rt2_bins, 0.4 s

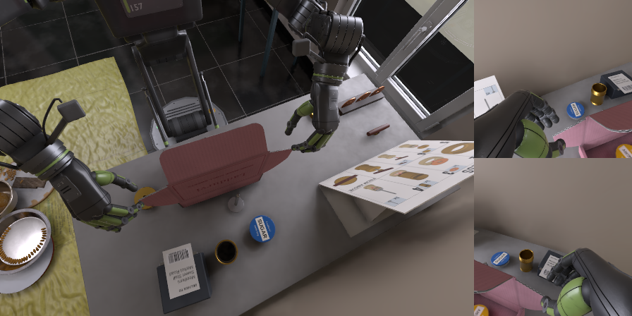R 608 -181 262, 2 44 -90, 100 -2 1, 24, tips 15 27 124, 21 66 125, 4 67 125, -12 68 122, -28 97 106. L 606 197 264, 0 -43 -90, -100 -1 1, 26, tips 15 -26 124, 21 -67 126, 4 -67 126, -13 -68 122, -28 -70 109. Base. Camera 769 -40 721, -33 18 -92, 38 93 5

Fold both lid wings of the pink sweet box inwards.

0 128 128 128 128 128 128 218 129 132 127 128 127 127 128 128 128 128 128 128 129 107 130 129 127 128 128 128 128 186 128 128 128 128 128 128 128 128 128 128 128 128 128 128 128 128 128 128
